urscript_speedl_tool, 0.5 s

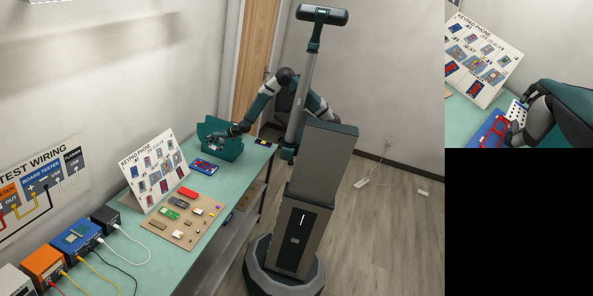R 32 977 1490, -30 95 -9, -88 -24 42, 26, tips 16 19 107, 17 75 108, 6 45 63. Base. Camera 1150, 5 55 84, 100 -9 0

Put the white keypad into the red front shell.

speedl(in_tool([-0.031, -0.013, 0.213, 0.40, -0.04, 0.13]), a=5)
rq_move(226)
set_thumb([0.000, 0.000, 0.000])
set_index([0.000, 0.000, 0.000])
set_middle([0.000, 0.000, 0.000])
set_base([0.000, 0.000, 0.000])
